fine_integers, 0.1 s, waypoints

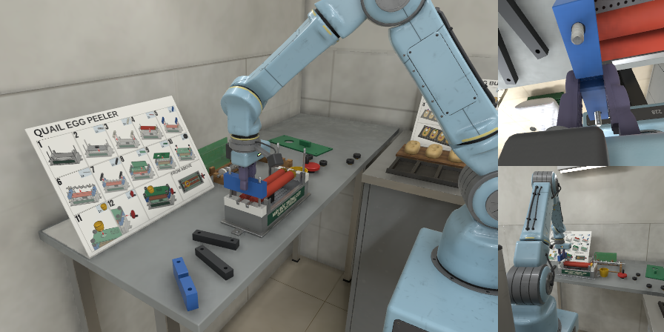R 534 143 124, 1 -1 -100, 0 -100 1, 19. Base. Camera 109 755 474, 52 -77 -38, -83 -56 0
53422,14328,12369,31344,54,108,1922,0,0,0

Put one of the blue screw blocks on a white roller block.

53422,14328,10369,31342,50,143,0,-1,-1,0
